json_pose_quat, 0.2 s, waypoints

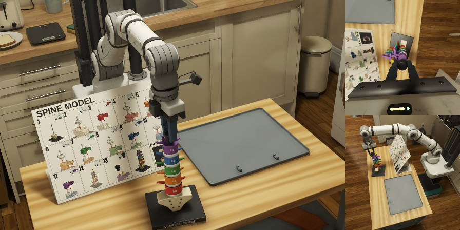R 735 -7 1125, 0 2 -100, 99 12 1, 26. Base. Camera 1769 -372 1893, -79 29 -54, 38 92 -6
{"arm": {"position": [0.735, -0.007, 1.125], "rotation": [0.004, -0.662, -0.749, -0.008], "gripper": 0.026}, "base": [0.000, 0.000, 0.000]}

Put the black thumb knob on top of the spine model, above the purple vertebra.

{"arm": {"position": [0.734, -0.008, 1.126], "rotation": [0.007, -0.835, -0.550, 0.001], "gripper": 0.000}}
